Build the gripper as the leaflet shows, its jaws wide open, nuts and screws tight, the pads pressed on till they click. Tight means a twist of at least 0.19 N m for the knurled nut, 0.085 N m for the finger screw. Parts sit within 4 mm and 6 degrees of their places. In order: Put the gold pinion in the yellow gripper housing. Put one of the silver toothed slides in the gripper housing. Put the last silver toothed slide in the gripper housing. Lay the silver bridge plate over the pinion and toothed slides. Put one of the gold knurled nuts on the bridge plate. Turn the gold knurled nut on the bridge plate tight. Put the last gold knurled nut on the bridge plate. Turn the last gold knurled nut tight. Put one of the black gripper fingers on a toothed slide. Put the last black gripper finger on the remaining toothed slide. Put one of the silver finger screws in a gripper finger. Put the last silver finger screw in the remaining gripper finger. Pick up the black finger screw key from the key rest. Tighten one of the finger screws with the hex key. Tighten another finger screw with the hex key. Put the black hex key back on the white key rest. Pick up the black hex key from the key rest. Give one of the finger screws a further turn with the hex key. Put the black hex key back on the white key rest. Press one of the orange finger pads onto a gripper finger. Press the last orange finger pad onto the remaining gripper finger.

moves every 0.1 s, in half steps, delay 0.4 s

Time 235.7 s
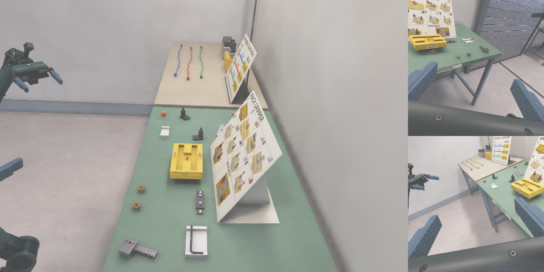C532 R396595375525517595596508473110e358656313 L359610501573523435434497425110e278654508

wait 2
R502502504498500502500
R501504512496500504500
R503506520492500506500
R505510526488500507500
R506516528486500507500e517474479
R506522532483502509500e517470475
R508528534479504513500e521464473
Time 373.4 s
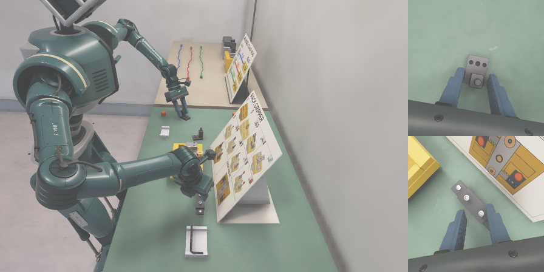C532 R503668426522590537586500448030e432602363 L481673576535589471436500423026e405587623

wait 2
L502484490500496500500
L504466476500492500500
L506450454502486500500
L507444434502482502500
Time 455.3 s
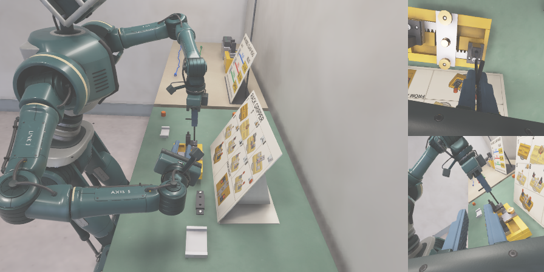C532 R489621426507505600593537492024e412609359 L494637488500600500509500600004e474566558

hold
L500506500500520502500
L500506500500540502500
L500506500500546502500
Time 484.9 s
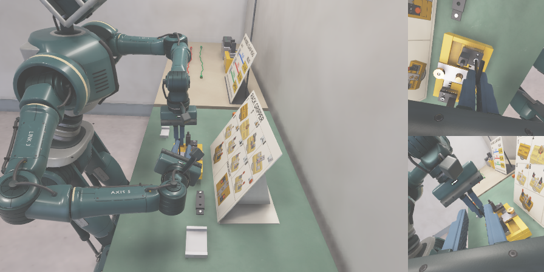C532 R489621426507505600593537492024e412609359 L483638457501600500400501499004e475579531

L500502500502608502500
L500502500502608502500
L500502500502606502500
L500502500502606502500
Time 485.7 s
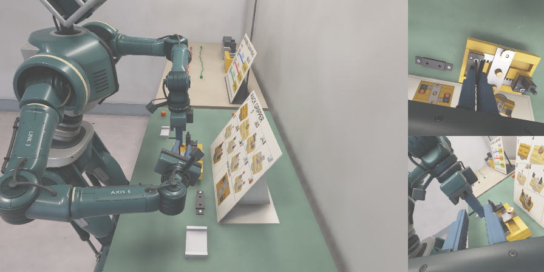C532 R489621426507505600593537492024e412609359 L483638457500600500505500600004e475580531

L500500500502598502500
L500494500500560502500
L500486498500514500500
L500486498500458498500
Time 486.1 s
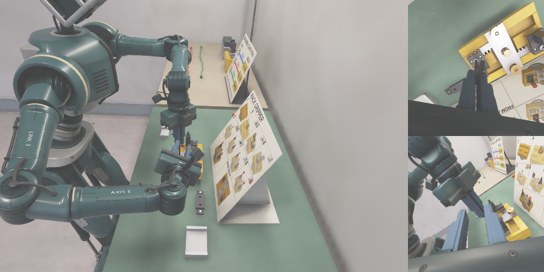C532 R489621426507505600593537492024e412609359 L483638457500600500577500564004e475581531

L500494500498414498500
L500500500498396498500
L500500500498394500500
L500500500498394500500
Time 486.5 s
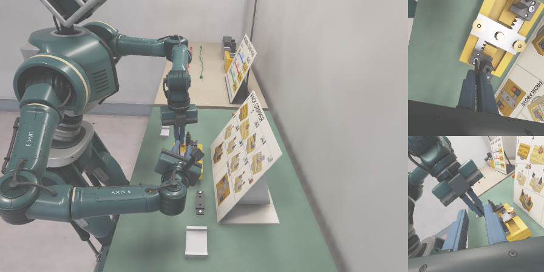C532 R489621426507505600593537492024e412609359 L483636457500600500597500524004e475581531

L502500500498394498500
L502500500498394498500
L500500500498394498500
L500500500498392498500
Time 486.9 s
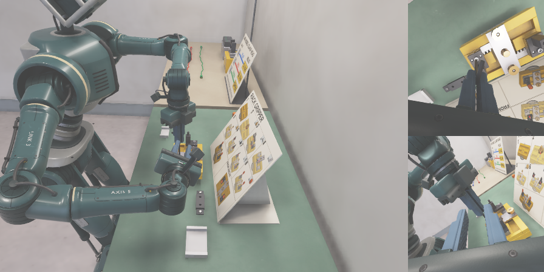C532 R489621426507505600593537492024e412609359 L483636456500600500548500588004e475580531

L500500500498392498500
L500500500498394498500
L500500500498394498500
L498500500498394500500
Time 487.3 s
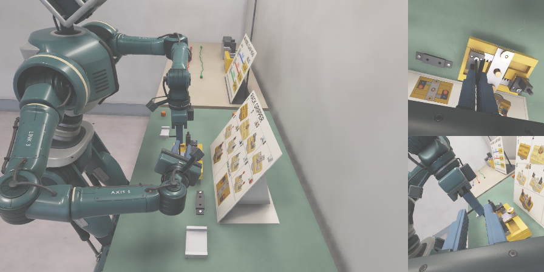C532 R489621426507505600593537492024e412609359 L483636456500600500469500595004e475579531

L500500500498394500500
L502500502498392498500
L500500500498392498500
L500500500498394498500
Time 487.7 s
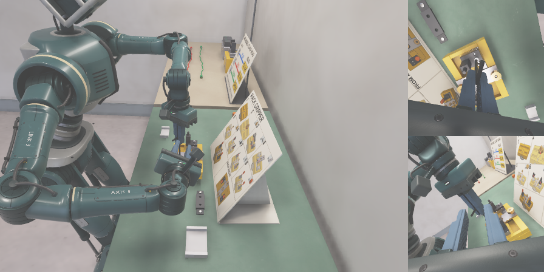C532 R489621426507505600593537492024e412609359 L483636456500600500414500552004e475578531

L500500500500394498500
L500500500500392498500
L500500500498392498500
L500500500498394498500
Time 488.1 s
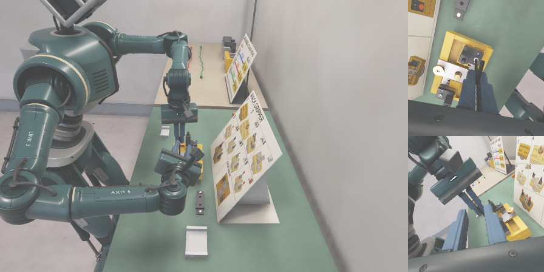C532 R489621426507505600593537492024e412609359 L483636457500600500404500473004e475577531

L500500502498394498500
L500500500498394498500
L500500500498392498500
L500500500498392500500
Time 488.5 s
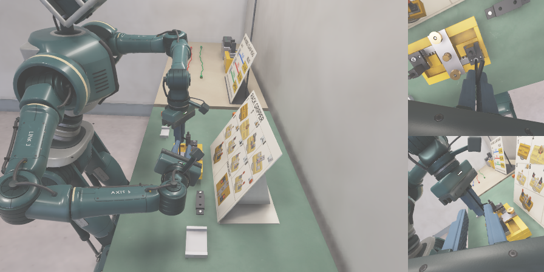C532 R489621426507505600593537492024e412609359 L483636456500600500454500411004e475576531

L500500500498402500500
L500502500500438498500
L500508500
L500510500
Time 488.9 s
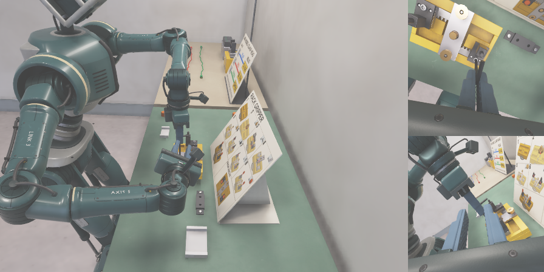C532 R489621426507505600593537492024e412609359 L483636457500600500543500410004e475574530

L500510500
L500506500500500500500
hold
hold
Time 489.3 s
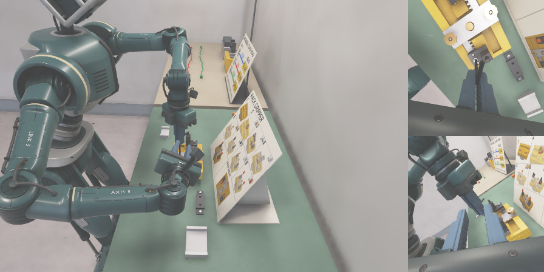C532 R489621426507505600593537492024e412609359 L483637457500600500573500432004e475574530

L502502500500546500500
L500502500500590502500
L500502500502606502500
L500502498502608502500
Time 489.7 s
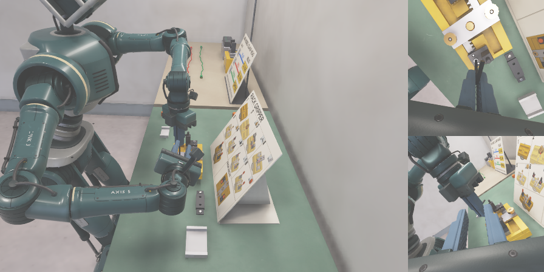C532 R489621426507505600593537492024e412609359 L483638457500600500573500432004e475574530

L500502500502608502500
L500502500500606502500
L500502500500606502500
L500502498502608502500
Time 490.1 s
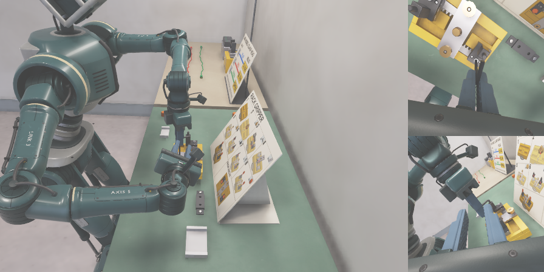C532 R489621426507505600593537492024e412609359 L483638457500600500518500402004e475576530

L500502498502608502500
L500502500500606502500
L500502500500606502500
L500502500500608502500
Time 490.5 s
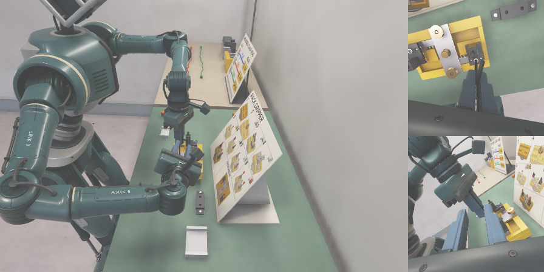C532 R489621426507505600593537492024e412609359 L483638457500600500449500414004e475577530

L500502498502608502500
L500502498502606502500
L500502500500606502500
L500502500500606502500
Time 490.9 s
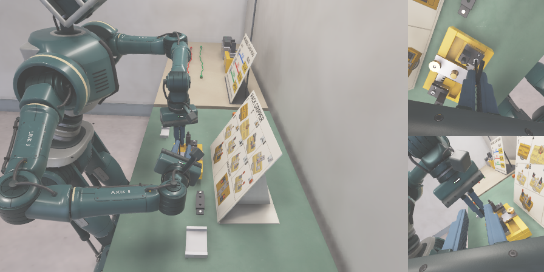C532 R489621426507505600593537492024e412609359 L483638457500600500402500478004e475578530

L498502498502608502500
L498502498502608502500
L500502500502606502500
L500502500500606502500
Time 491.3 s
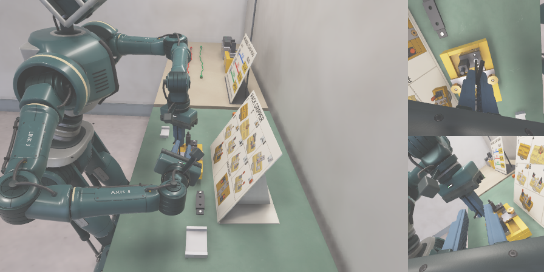C532 R489621426507505600593537492024e412609359 L483638457500600500424500564004e475579531

L500502500502608502500
L500502500502608502500
L500502500502606502500
L500502500502606502500
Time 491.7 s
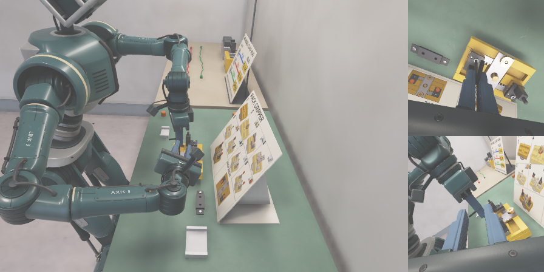C532 R489621426507505600593537492024e412609359 L483638457501600500495500600004e475580531

L500502498502606502500
L500500498502600502500
L500494498500562502500
L500486500500514500500
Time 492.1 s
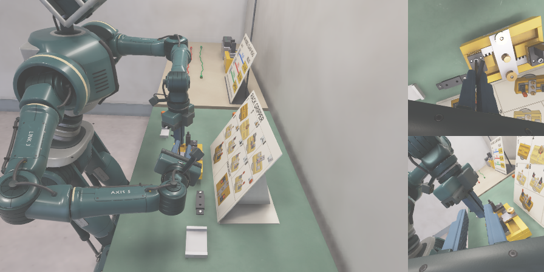C532 R489621426507505600593537492024e412609359 L483638457500600500562500579004e475581531

L500486500498458498500
L500496500498414498500
L500500500498396500500
L500500500498394500500
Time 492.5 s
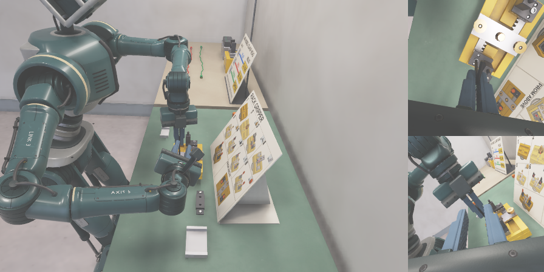C532 R489621426507505600593537492024e412609359 L483638456500600500597500523004e475581531

L500500500498394498500
L500500500498394498500
L500500500498394498500
L500500500498392498500
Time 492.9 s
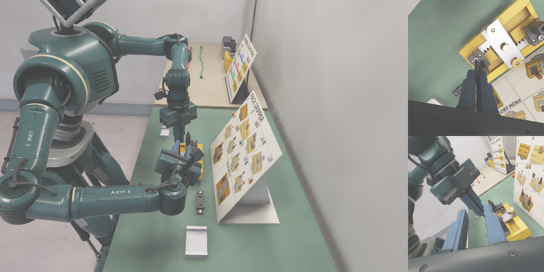C532 R489621426507505600593537492024e412609359 L483636456500600500572500569004e475580531

L500500500498392500500
L500500500498394500500
L500500500498394498500
L500500500498392498500
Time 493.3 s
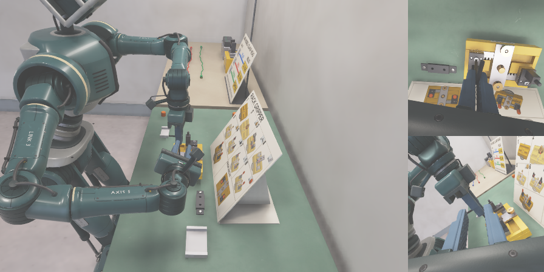C532 R489621426507505600593537492024e412609359 L483636456500600500499500600004e475579531

L500500500498392498500
L502500502498394498500
L500500500498394498500
L500500500498392498500
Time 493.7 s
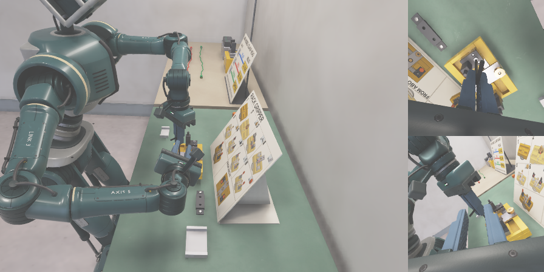C532 R489621426507505600593537492024e412609359 L483636456500600500420500560004e475578531

L500500500498394500500
L500500500498394500500
L500498500500392498500
L500498500500392498500
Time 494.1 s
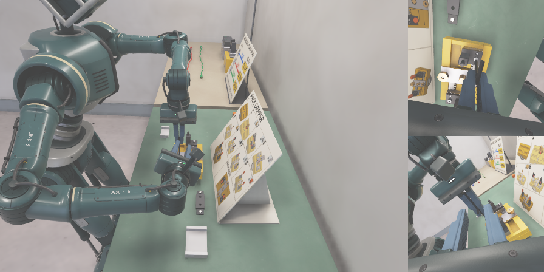C532 R489621426507505600593537492024e412609359 L483636456500600500400500493004e475577531

L500500500498394498500
L500500500498394498500
L500500500498394498500
L500500500498392498500e498486498
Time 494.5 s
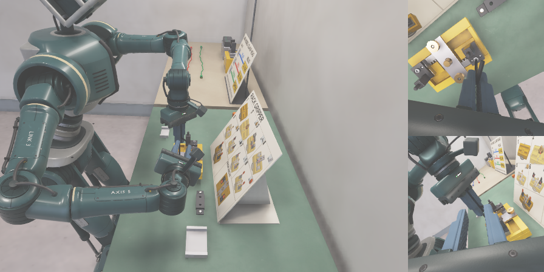C532 R489621426507505600593537492024e412609359 L483636456500600500437500422004e475576530

L500500500498392498500
L500500500498402500500
L500504500500440500500
L502508502500478500500
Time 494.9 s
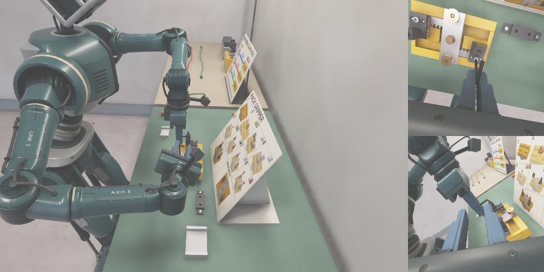C532 R489621426507505600593537492024e412609359 L483636456500600500524500403004e475573530

L500510500
L500510500
hold
L500502500
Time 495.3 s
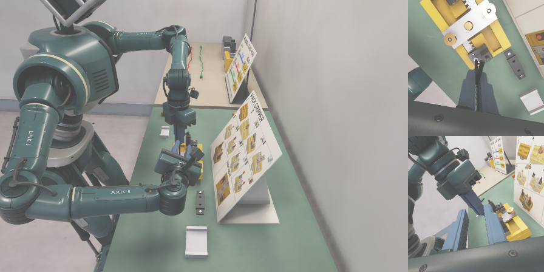C532 R489621426507505600593537492024e412609359 L483636456500600500573500432004e474572530

hold
hold
L500502500500546500500
L500502500502590500500
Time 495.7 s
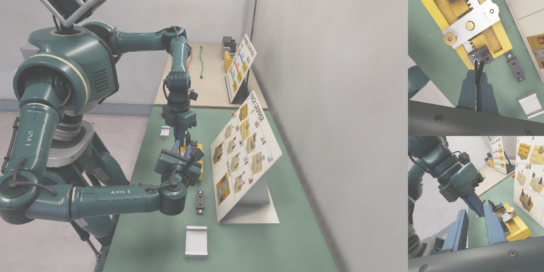C532 R489621426507505600593537492024e412609359 L483638456500600500573500432004e474573530

L500502500502606502500
L500502500502608502500
L500502500502608502500
L500502500502608502500
L500502500502606502500
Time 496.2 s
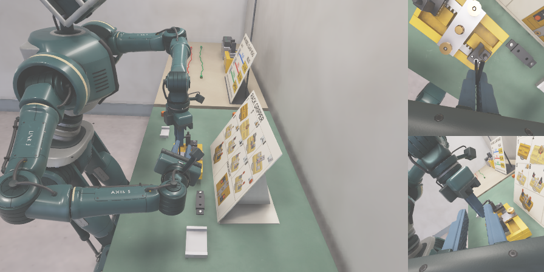C532 R489621426507505600593537492024e412609359 L483638456500600500538500408004e475574530

L500502500502606502500
L500502500502608502500
L500502500502608502500
L500502500502608502500
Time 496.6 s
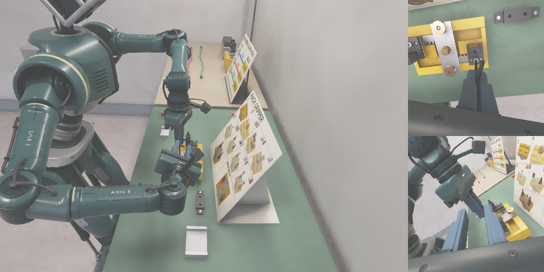C532 R489621426507505600593537492024e412609359 L483638456500600500449500414004e475576530

L500502500502608502500
L500502500502606502500
L500502500502606502500
L500502500502608502500
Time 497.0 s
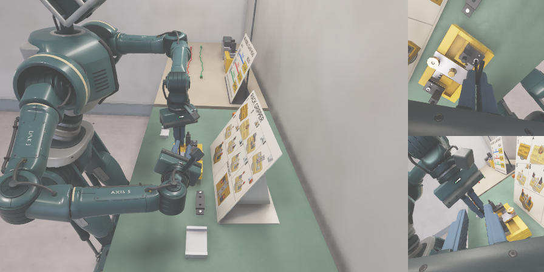C532 R489621426507505600593537492024e412609359 L483638456500600500405501468004e475577530

L500502500502608504500
L500502500502606504500
L500502500502606502500
L498502500502608502500
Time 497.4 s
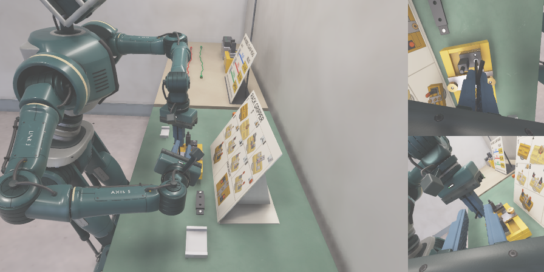C532 R489621426507505600593537492024e412609359 L483638456501600500412500547004e475578530

L500502500502608502500
L500502500502606502500
L500502500502606502500
L500502500502608502500
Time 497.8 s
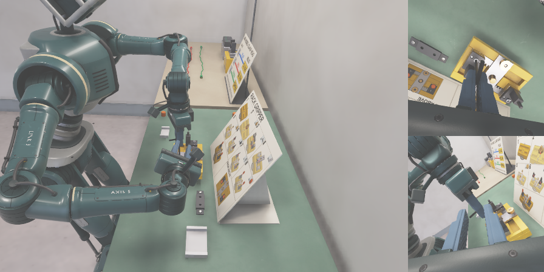C532 R489621426507505600593537492024e412609359 L483638456500600500474500597004e475579530

L500502500502608502500
L500502500502606502500
L500500500502598502500
L500494500500562502500
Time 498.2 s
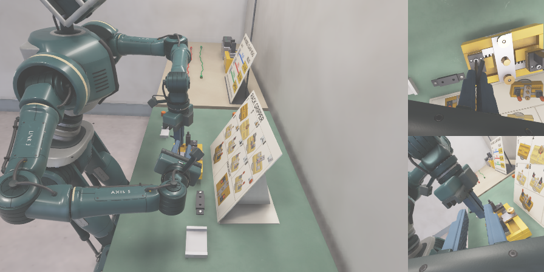C532 R489621426507505600593537492024e412609359 L483638456501600500561499579004e475580530

L500486500500514502500
L500486500500458500500
L500494500498414498500
L500500500498396498500
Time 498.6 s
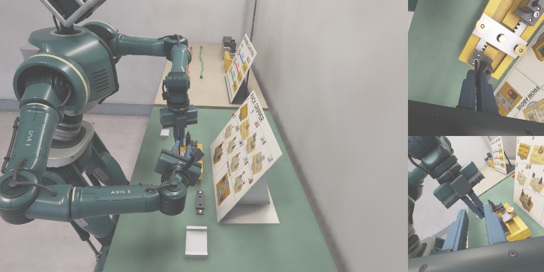C532 R489621426507505600593537492024e412609359 L483638456500600500597500524004e475581531

L502500500498394498500
L500500500498394498500
L500500500498394498500
L500500500498392498500
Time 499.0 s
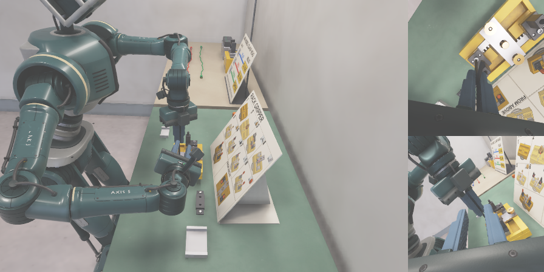C532 R489621426507505600593537492024e412609359 L483636456500600500579500562004e475579531

L500500500498392500500
L500500500498394500500
L500500500498394498500
L500500500498394498500
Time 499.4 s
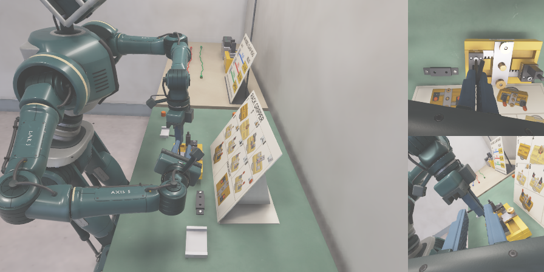C532 R489621426507505600593537492024e412609359 L483636456501600500509500600004e475579531

L500500500498394498500
L500500500498392498500
L500500500498392498500
L500500500498394498500
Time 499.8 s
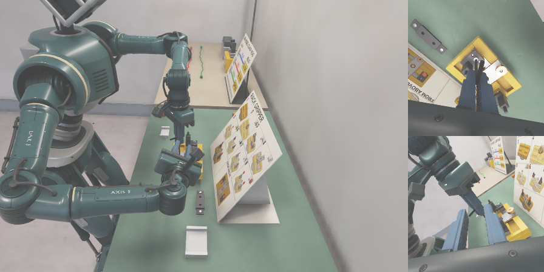C532 R489621426507505600593537492024e412609359 L483636456500600500426500568004e475578531

L500500500498394498500
L500500500498394500500
L500500500498392500500
L500500500500392498500e496482496
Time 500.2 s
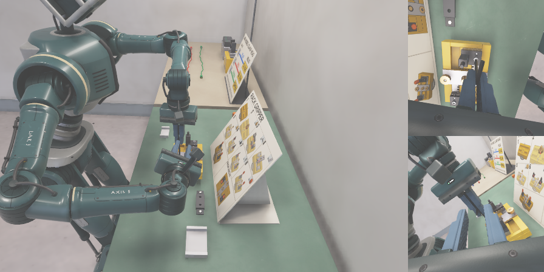C532 R489621426507505600593537492024e412609359 L483636456500600500400500492004e475576531

L500500500500394498500
L500498500498394498500
L500500500498392498500
L500500500498392498500
